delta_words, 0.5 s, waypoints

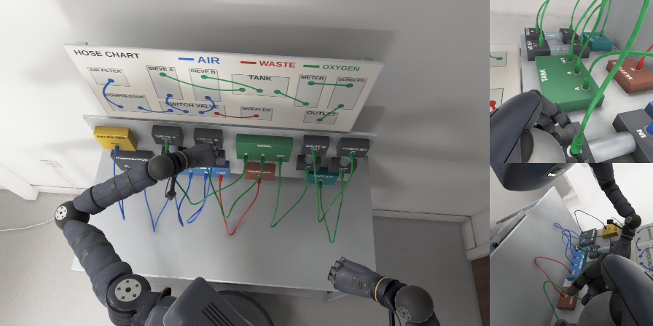R 254 987 133, 7 91 41, -99 0 16, 19, tips 15 23 124, 15 71 126, 6 44 74, -10 40 66, -21 39 59. L -130 1085 546, 5 68 74, -100 0 7, 15, tips 15 -26 125, 15 -68 125, 6 -42 73, -10 -40 66, -21 -40 59. Base. Camera 1442, 0 91 42, 100 1 0

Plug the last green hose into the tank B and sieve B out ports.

R up 1 tipaway 1 open 1t500500500i500500499m500500500r500500500l500500500 L left 1 down 1 near 2 tipaway 2 close 1t500500500i500500500m500499501r500500500l500501501 B500500500
